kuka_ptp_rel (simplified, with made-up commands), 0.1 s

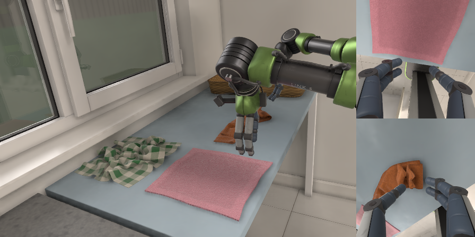R joints 33 -7 103 50 -81 104, 449 -327 868, 16 14 -98, -74 -64 -21, 40, tips 0 -29 146, 12 28 147, -12 28 146. L joints 0 -17 120 40 -97 102, 352 149 897, 0 0 -100, 8 -100 0, 56, tips 0 37 146, 12 -36 146, -12 -36 147. Torso joints 709. Base. Camera 126 782 1231, 53 -77 -35, -84 -53 -12

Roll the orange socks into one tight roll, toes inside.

R: PTP_REL {A1 -0.63, A2 0.31, A3 -2.53, A4 0.34, A5 1.40, A6 -1.78}
R: GRIP(34.8)
R: SET_thumb({thumb_x 0.0, thumb_y -3.4, thumb_z 2.0})
R: SET_index({index_x 0.0, index_y 1.7, index_z 1.0})
R: SET_middle({middle_x 0.0, middle_y 2.9, middle_z 1.0})
L: GRIP(56.1)
